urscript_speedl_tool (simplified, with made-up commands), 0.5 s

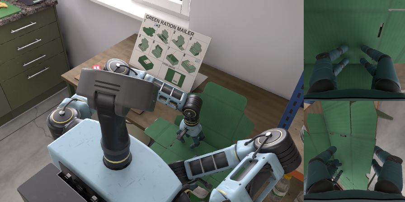R 187 931 613, 42 75 51, -48 66 -58, 81, tips 19 -49 132, 19 48 131, -19 48 131, -19 -49 131. L 173 935 773, 7 99 9, -78 0 63, 29, tips 18 23 131, 19 -22 131, -19 -22 131, -19 22 131. Base. Camera 1815, 1 68 74, 100 -1 0

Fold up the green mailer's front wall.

right: speedl(in_tool([0.001, -0.101, -0.024, -0.38, 0.00, 0.00]), a=5)
right: rq_move(70)
right: set_thumb([0.000, 0.000, 0.000])
right: set_index([0.000, 0.000, 0.000])
right: set_middle([0.000, 0.000, 0.000])
right: set_ring([0.000, 0.000, 0.000])
left: speedl(in_tool([0.000, 0.000, 0.001, 0.00, 0.00, 0.00]), a=5)
left: rq_move(190)
left: set_thumb([0.000, 0.000, 0.000])
left: set_index([0.000, 0.000, 0.000])
left: set_middle([0.000, 0.000, 0.000])
left: set_ring([0.000, 0.000, 0.000])
set_base([0.000, 0.000, 0.000])
